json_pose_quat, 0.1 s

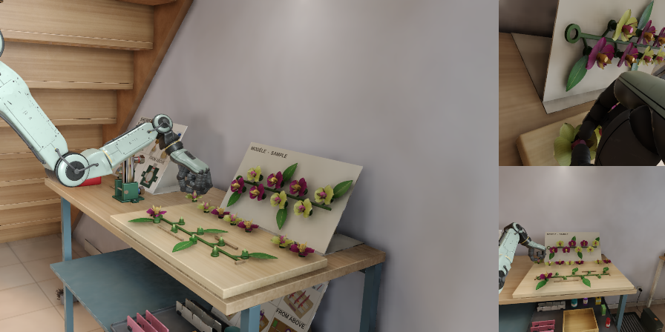R 670 242 64, 0 0 -100, 86 -51 0, 1, tips 22 41 129, 25 67 131, 8 53 76, -13 51 68. Camera 424 -1309 481, 26 95 -19, 96 -26 5
{"arm": {"position": [0.670, 0.242, 0.064], "rotation": [0.000, 0.869, 0.496, 0.000], "gripper": 0.001, "thumb": [0.022, 0.041, 0.129], "index": [0.025, 0.067, 0.131], "middle": [0.008, 0.053, 0.076], "ring": [-0.013, 0.051, 0.068]}}

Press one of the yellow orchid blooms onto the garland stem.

{"arm": {"position": [0.666, 0.231, 0.087], "rotation": [0.000, 0.867, 0.498, -0.001], "gripper": 0.000, "thumb": [0.023, 0.047, 0.126], "index": [0.026, 0.061, 0.128]}}
